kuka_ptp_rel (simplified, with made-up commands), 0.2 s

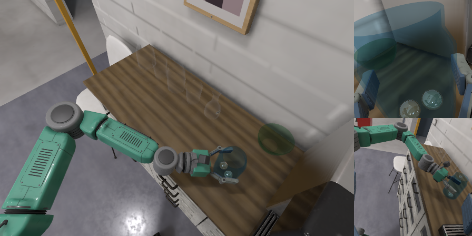R joints 95 67 130 125 146 49 -24, 322 -161 352, 4 98 -21, 100 -3 6, 116. L joints 99 54 77 116 6 26 90, 626 168 113, 81 -56 -16, -57 -82 0, 87. Torso joints 219. Base. Camera 371 100 698, 30 46 -84, 82 -57 -1

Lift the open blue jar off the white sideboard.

L: PTP_REL {A1 3.66, A2 -0.53, A3 -3.28, A4 -1.23, A5 3.04, A6 0.51, A7 -2.97}
L: GRIP(77.6)
